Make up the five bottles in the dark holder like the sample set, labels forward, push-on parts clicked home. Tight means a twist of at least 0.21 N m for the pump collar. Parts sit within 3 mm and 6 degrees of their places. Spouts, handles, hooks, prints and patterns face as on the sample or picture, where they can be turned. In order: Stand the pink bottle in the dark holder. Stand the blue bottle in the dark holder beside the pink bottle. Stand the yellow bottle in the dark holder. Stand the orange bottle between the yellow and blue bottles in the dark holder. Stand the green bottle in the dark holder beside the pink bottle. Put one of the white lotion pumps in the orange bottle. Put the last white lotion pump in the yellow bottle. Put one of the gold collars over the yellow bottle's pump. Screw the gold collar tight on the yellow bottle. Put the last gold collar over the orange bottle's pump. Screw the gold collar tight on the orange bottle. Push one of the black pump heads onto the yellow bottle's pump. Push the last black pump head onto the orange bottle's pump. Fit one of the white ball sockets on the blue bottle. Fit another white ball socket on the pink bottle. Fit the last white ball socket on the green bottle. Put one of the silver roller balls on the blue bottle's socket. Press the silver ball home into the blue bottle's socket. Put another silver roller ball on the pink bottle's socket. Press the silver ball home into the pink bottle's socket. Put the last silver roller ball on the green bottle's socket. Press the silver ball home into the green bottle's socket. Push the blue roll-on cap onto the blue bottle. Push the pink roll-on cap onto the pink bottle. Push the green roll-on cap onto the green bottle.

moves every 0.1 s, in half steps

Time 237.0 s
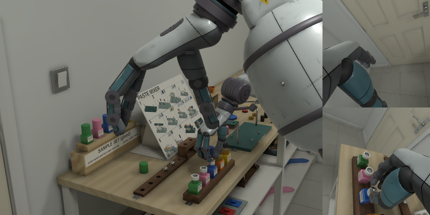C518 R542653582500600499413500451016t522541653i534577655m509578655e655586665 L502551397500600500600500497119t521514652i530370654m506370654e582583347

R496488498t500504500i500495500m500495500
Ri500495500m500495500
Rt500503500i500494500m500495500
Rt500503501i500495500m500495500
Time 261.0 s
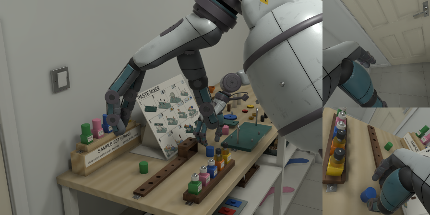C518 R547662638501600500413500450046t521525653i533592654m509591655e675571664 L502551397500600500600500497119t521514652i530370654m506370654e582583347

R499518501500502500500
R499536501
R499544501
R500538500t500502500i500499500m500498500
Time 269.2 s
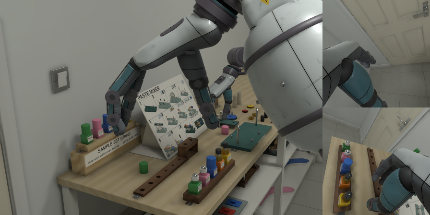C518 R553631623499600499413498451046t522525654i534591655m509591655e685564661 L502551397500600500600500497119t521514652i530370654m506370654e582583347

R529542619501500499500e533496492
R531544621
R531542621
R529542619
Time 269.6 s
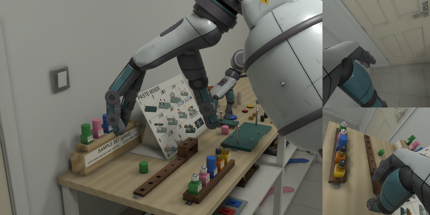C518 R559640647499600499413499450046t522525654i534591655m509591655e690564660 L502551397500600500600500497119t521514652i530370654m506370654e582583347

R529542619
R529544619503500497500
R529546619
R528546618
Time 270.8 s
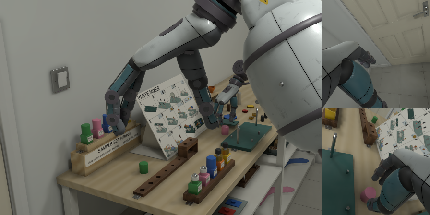C518 R572662698500600500413500451046t522525654i534591655m509591655e684573662 L502551397500600500600500497119t521514652i530370654m506370654e582583347

hold
hold
hold
R501516501
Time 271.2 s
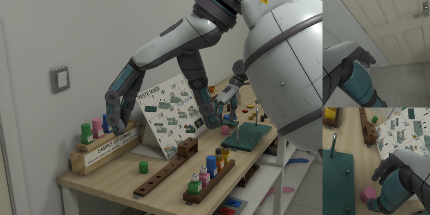C518 R572662698500600500413500451046t522525654i534591655m509591655e684573662 L502551397500600500600500497119t521514652i530370654m506370654e582583347

R501532501
R500542500
R500538500t500504500i500497500m500498500
R500528500t500507500i500494500m500494500
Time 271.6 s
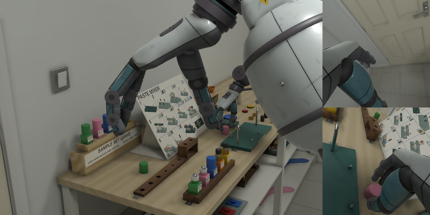C518 R572670698501600500413501451042t522527654i534589655m509590655e682574663 L502551397500600500600500497119t521514652i530370654m506370654e582583347

R500516500i500494500
Rt500506500i500493500m500494500
Rt500505500i500493500m500494500
Rt500505500i500493500m500494500
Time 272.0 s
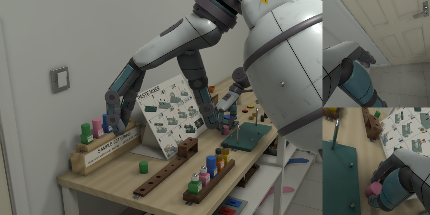C518 R572671698501600500413500451029t522533654i534582655m509582655e682575663 L502551397500600500600500497119t521514652i530370654m506370654e582583347

Rt500500499i500499499m500494499
R500502500t500508498i499495499m500497499
Rt502521494i498490497m500493497
Rt502526493i498488497m499492496
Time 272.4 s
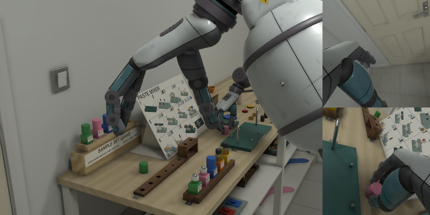C518 R572672698501600500413500451026t521534653i534580655m509580655e682575663 L502551397500600500600500497119t521514652i530370654m506370654e582583347

Rt503524493m499491496
Ri498488496
Ri498487496m500490496
R499498499t504524493
R499482496
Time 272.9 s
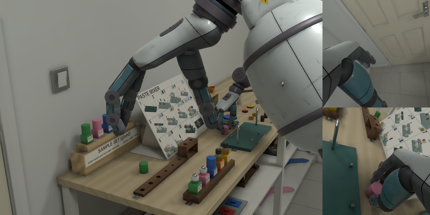C518 R572671698501600500413500451025t521535653i534580655m509580654e682575663 L502551397500600500600500497119t521514652i530370654m506370654e582583347

R496466487t504525493i498486496m499489496
R489454458
R481452428t504526492
R472454404t504527492e522484494
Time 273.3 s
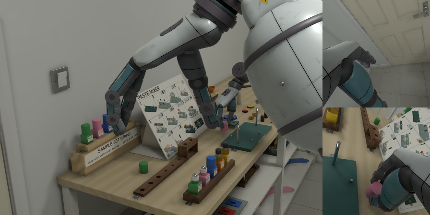C518 R569662688501600500413501451025t521535653i534580655m508580654e685571662 L502551397500600500600500497119t521514652i530370654m506370654e582583347

R467460389t505529490i498484495m500487495
R465466383t505531489i498483494
R465468381
R467470379t505530490
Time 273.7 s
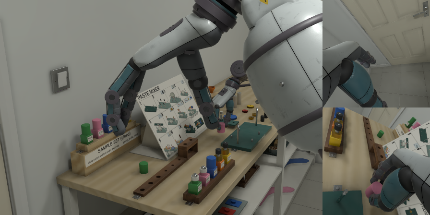C518 R562655664501600501413501451024t521536653i535580655m509580654e688568661 L502551397500600500600500497119t521514652i530370654m506370654e582583347

R467472379
R465474378
R464474379e478506506
R465472381
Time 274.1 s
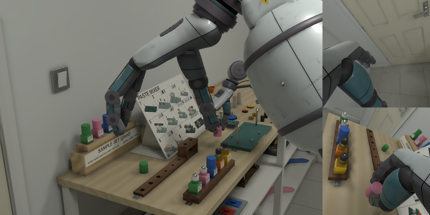C518 R555650643501600501413501451024t521535653i535580655m509580654e685566661 L502551397500600500600500497119t521514652i530370654m506370654e582582347

R465472381
R467474379
R465474378
R464474379
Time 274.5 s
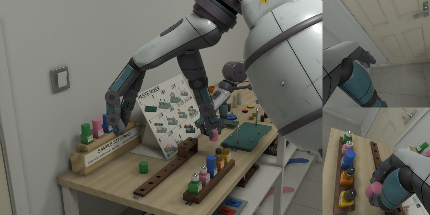C518 R548644615501600501413501451024t521535653i535580655m509580654e676570663 L502551397500600500600500497119t521514652i530370654m506370654e582582347

R464472379
R467474379
R467478379
R465486378
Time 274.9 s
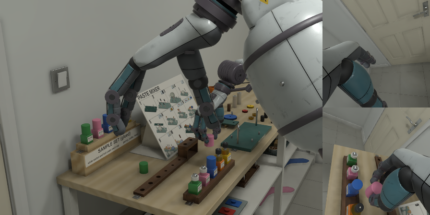C518 R540639590501600500413501451024t521535653i535580655m509580654e661580665 L502551397500600500600500497119t521514652i530370654m506370654e582582347

R465496381
R469514394
R473528414t506530489m499486494e417560486
R484538447e450534489
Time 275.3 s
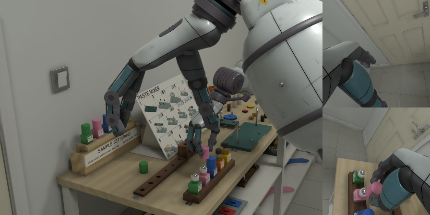C518 R534643570501600500413501451024t521536653i535580655m508580654e640596663 L502551397500600500600500497119t521514652i530370654m506370654e582583347

R494534476
R500522494
R501510499
Rt505530490i496482494
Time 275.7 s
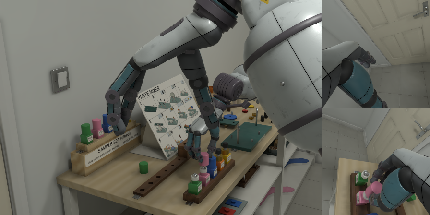C518 R534647568501600500413501451024t522536653i535580655m508580654e637598662 L502551398500600500600500497119t521514652i530370654m506370654e582583347

hold
hold
R499504501497500500500
R499510501
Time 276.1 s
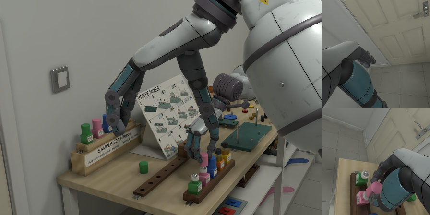C518 R534647568501600499413500451024t522535653i534581655m508580654e637598662 L502551397500600500600500497119t521514652i530370654m506370654e582583347

R499518501497500500500
R500522500
R500522500
R500518500
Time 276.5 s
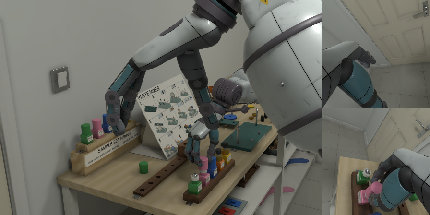C518 R533651568501600498413500451024t522535653i534581655m508580654e638599663 L502551397500600500600500497119t521514652i530370654m506370654e582583347

hold
hold
hold
R500514500t507542483i497475491m500481492
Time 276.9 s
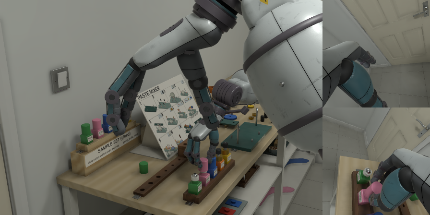C518 R534652568501600498413500451024t522535653i534581655m508580654e638599662 L502551397500600500600500497119t521514652i530370654m506370654e582583347

R500526500t507545480i496473490m500480491
R500530500t507546480m499479491
R500522500t507546479
R500520500
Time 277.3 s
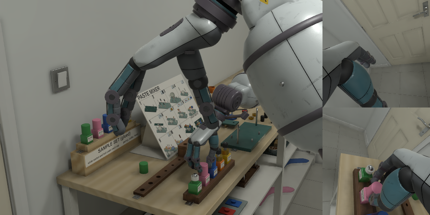C518 R534656568500600498413499451024t522536653i533580655m508579654e638600662 L502551397500600500600500497119t521514652i530370654m506370654e582583347

R500524500
R500532500
R500538500t506546479i497474490m500479490
R499536501
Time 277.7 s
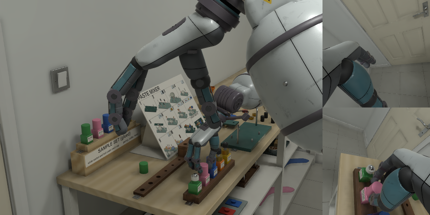C518 R534657568499600498413498451023t522536653i533580654m507579653e638600662 L503551397500600500600500497119t521514652i530370654m506370654e582583347

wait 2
R499526501
R500516503
R499508501
R500502500t504537486i498481494m500485494
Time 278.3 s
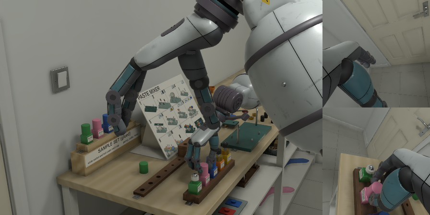C518 R534657568500600498413499451023t522535653i533579654m507578653e638600662 L502551397500600500600500497119t521514652i530370654m506370654e582583347

R500502500t501513497i499494498m500495498
Rt500499500i499500500m500500499
Ri499501500m500501500
hold
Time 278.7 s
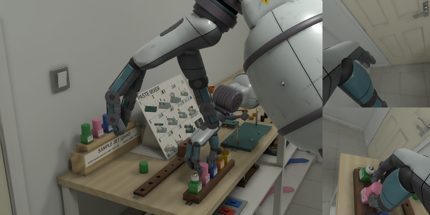C518 R534657568500600498413499451028t522532653i533581655m507580653e638601662 L502551397500600500600500497119t521514652i530370654m506370654e582583347

Rt500500499i500501500m500501500
Rt500498500i500503500m500503500
Rt500494500i500507500m500508501
Rt500493500i500508500m501511501
Rt500496500i500504500m501506501
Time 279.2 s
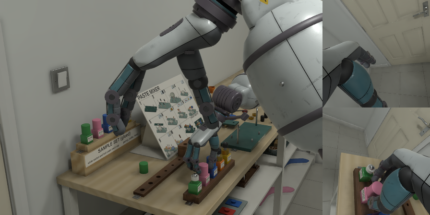C518 R534657568501600498413500451040t522527653i533588655m508588654e638601662 L502551397500600500600500497119t521514652i530370654m506370654e582583347

Rt500499500m501501500
Rt500501500
R500496500
R499482501
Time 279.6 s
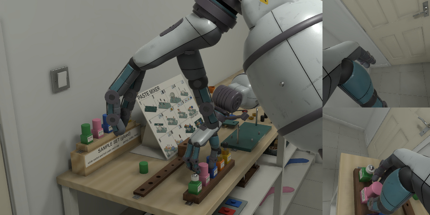C518 R534657568501600498413500451042t522527653i533589655m509589654e638601662 L502551397500600500600500497119t521514652i530370654m506370654e582583347

R497462503
R485438511
R466424522500502500500t500498500i500502500m500502500
R436438542501504499500e468498494
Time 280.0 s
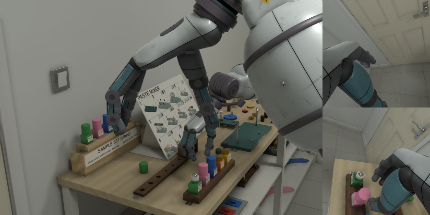C518 R529644571500600498412499452044t522526653i533590655m509590654e637599662 L502551397500600500600500497119t521514652i530370654m506370654e582583347

R411466556501506499500i500502500
R396498567501508499500
R395522568500508500500
R396538567501508501500
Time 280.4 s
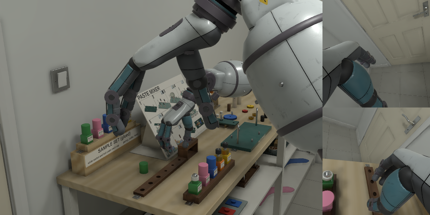C518 R508644585502600498410501456046t521525653i533591655m509591654e627603659 L502551397500600500600500497119t521514652i530370654m506370654e582583347

R399546567503508503500
R400550566503508503500
R403554563503506503500e446528473
R411554556503506500500e449524473
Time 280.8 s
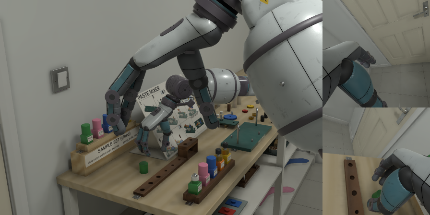C518 R488654597501600499408501460046t521525653i533591655m509591654e617609654 L502551397500600500600500497119t521514652i530370654m506370654e582583347

R425550549503506500500
R447542534503504503500
R471534521
R488520511503502503500
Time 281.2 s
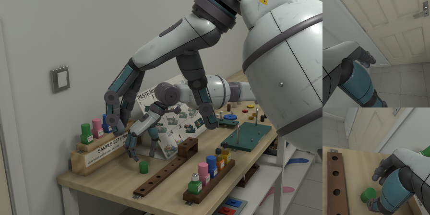C518 R479662604501600500408501462046t521525653i533591655m509591654e609613650 L502551397500600500600500497119t521514652i530370654m506370654e582583347

hold
hold
hold
R499518499
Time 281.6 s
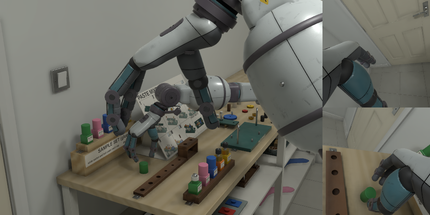C518 R479662604501600500407501463046t521525653i533591655m509591654e609614650 L502551397500600500600500497119t521514652i530370654m506370654e582583347

R499534499
R501544499
R500540500499500501500t500502500i500498500m500499500
R500530500t500505500i500495500m500496500
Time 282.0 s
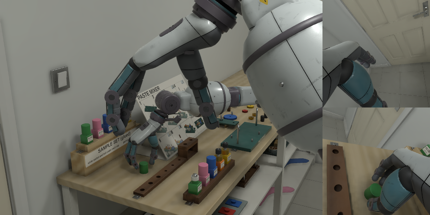C518 R478670604500600500407500462044t522526653i533590655m509590654e610616650 L502551397500600500600500497119t521514652i530370654m506370654e582583347

R500516500i500495500
R500506500t500504500i500495500m500496500
R500502500t500504500i500495500m500496500
Ri500495500m500496500
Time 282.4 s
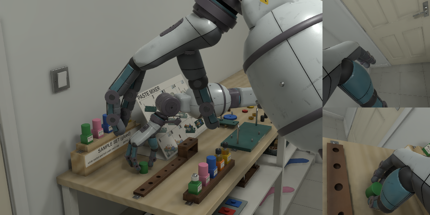C518 R478672604500600500407500463032t522531653i533583655m509585654e610617650 L502551397500600500600500497119t521514652i530370654m506370654e582583347

Rt500504500i500495500m500496500
Rt500499500i500499500m500496500
Rm500496500
Rt500501500i500498500m501500500
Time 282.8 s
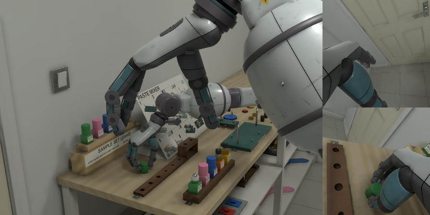C518 R478672604500600500407500463031t522530653i534582655m509581654e610617650 L502551397500600500600500497119t521514652i530370654m506370654e582583347

Rt501514497i499493498m500497498
Rt502523494i499489497m500493497
Rt502522494i499489497m499491497
R500498500
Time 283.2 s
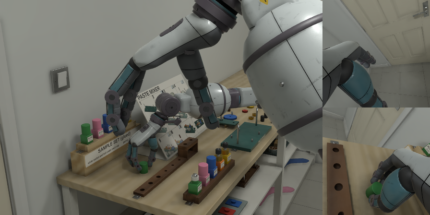C518 R478672604500600500407500463026t521534653i534580655m509581654e610617650 L502551397500600500600500497119t521514652i530370654m506370654e582583347

R503484497i498489497
R508466490m500491497
R526450472500502500500
R546444450500504500500e522472518
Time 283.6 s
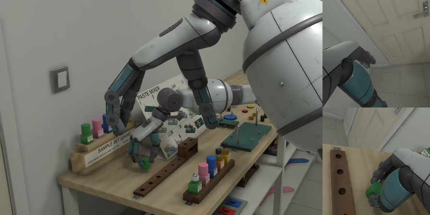C518 R482665600500600500407500463026t521534653i534580655m509581654e611615651 L502551398500600500600500497119t521514652i530370654m506370654e582583347

R563442432501506499500
R573442423501506499500t503523493i498487496m500490496
R578448416499506499500t503526492i498486495m499488495
R579452415499506499500t504529491i498484495m499487495
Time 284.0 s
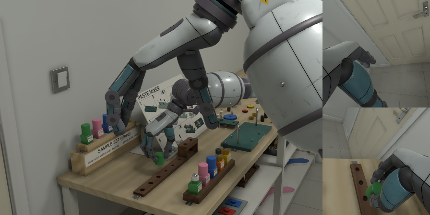C518 R497653584500600500405500468025t521534653i534579654m509581654e617610654 L502551397500600500600500497119t521514652i530370654m506370654e582583347

R581456414499506499500
R581458411499506499500
R583462409499506499500e497490500
R581468411500506497500e490494498
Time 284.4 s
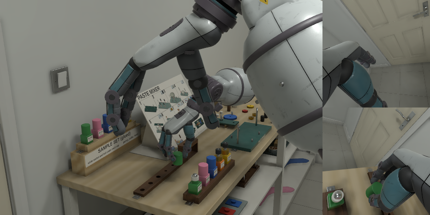C518 R513645566500600500404500472025t521535653i535579654m508580654e618608655 L502551397500600500600500497119t521514652i530370654m506370654e582583347

R574482420500504497500e485500495
R563498430500504497500e482508492
R544514453
R523522474499502499500
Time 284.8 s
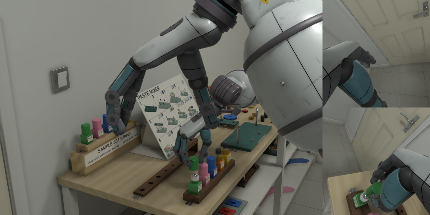C518 R525645554500600501403500475025t521535653i535579654m508580654e616609654 L502551397500600500600500497119t521514652i530370654m506370654e582582347

R507520493
R501508499t504523493i497488496m500490496
Rt504520495i497489497m500491497
hold
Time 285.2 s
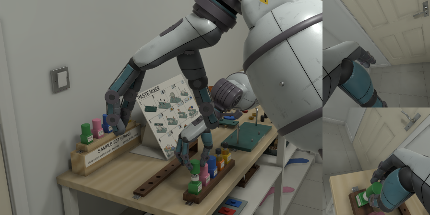C518 R525647553501600500403501475026t522534653i534580655m508581654e616610654 L502551397500600500600500497119t521514652i530370654m506370654e582582347

hold
R500504500499500501500
R501510501
R501518501497500500500
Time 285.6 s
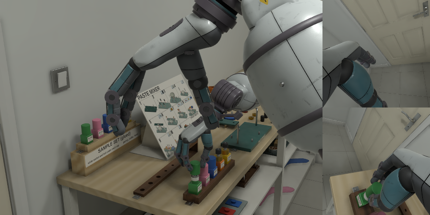C518 R525648553500600499403500475026t522534653i534580655m508580654e617610654 L502551397500600500600500497119t521514652i530370654m506370654e582582347

R501522501
R500522500499500501500
R500518500
R500512500
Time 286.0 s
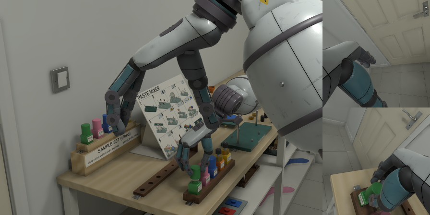C518 R525652553500600498403499475026t522534653i534580655m508580654e618611655 L502551397500600500600500497119t521514652i530370654m506370654e582583347

hold
Rt502520494m500492497
hold
Rt502524492i498486495m500490496
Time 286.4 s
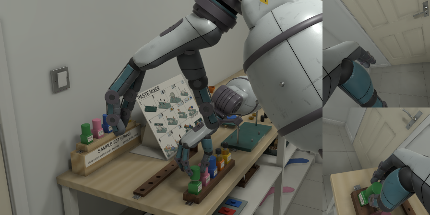C518 R525652553500600498403499475026t522534653i534580655m509581654e618611655 L502551397500600500600500497119t521514652i530370654m506370654e582582347

R500512500t503531489i497483494m500486494
R500524500t503532488i497482494
R500528500
R500524500
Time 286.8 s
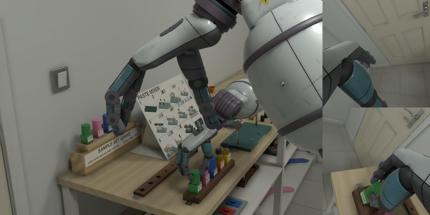C518 R525656553500600498403499475025t521535653i534580654m509581654e619613655 L502551397500600500600500497119t521514652i530370654m506370654e582583347

R500522500t505532489m499485494
R500524500t505534488i497481494
R500530500t506539485i497479493m499482493
R500534500t506543482i497478492m499480492
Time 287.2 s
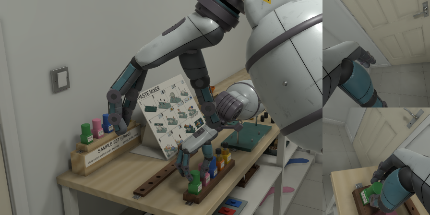C518 R525657553499600498403498475024t521535652i534579654m509580653e619613655 L503551397500600500600500497119t521514652i530370654m506370654e582582347

R500536500t506545480i497477491m499480491
hold
hold
hold
R499518501
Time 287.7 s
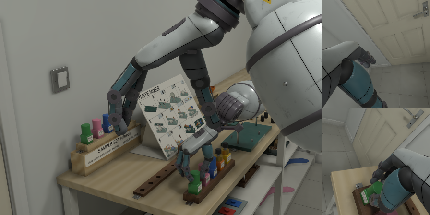C518 R525658553498600498403498475023t521535652i534578654m508580652e620614655 L503551397500600500600500497119t521514652i530370654m506370654e582583346

R499504501t504535488i497484495m500485495
R499502501t501512497i499494498m500494498
Rt500500499i499500500m500499500
Rt500500499i500501500m500500499
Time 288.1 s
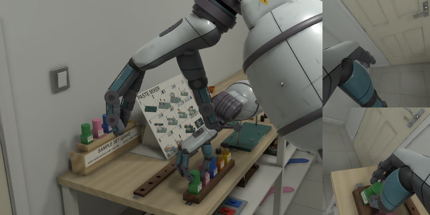C518 R525657553499600498403499475027t521533652i534579654m508581653e619614654 L502551397500600500600500497119t521514652i530370654m506370654e582583347

Rt500501500m500501500
Rt500501500i500501500m500501500
R500502500t500499500i500503500m500503500
Rt501494500i499508500m500508501
Rt501493500i499509500m501510501
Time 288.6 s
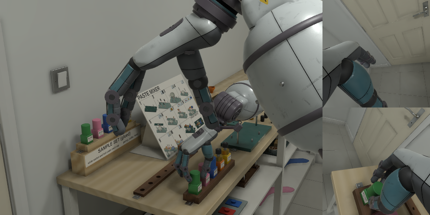C518 R525658553500600498403499475037t521529653i534585654m508587653e619614654 L502551397500600500600500497119t521514652i530370654m506370654e582582347

Rt501496500i499506500m501506501
R500496500m501501501
R500482500t500501501m500498501
R500462500
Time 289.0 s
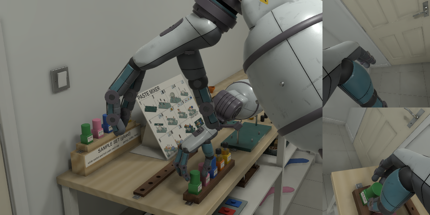C518 R525655553500600498403499475043t521527653i534589654m509590655e619613654 L502551397500600500600500497119t521514652i530370654m506370654e582582347

R500440500e487476501
R503426497e484472501
R519414488e483472499
R538410476e482472498
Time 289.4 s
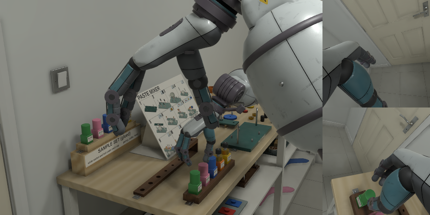C518 R528640552499600498403499475042t521527654i534589654m509589655e617608655 L502551397500600500600500497119t521514652i530370654m506370654e582583347

R554420467
R561438464
R553460469
R539476478
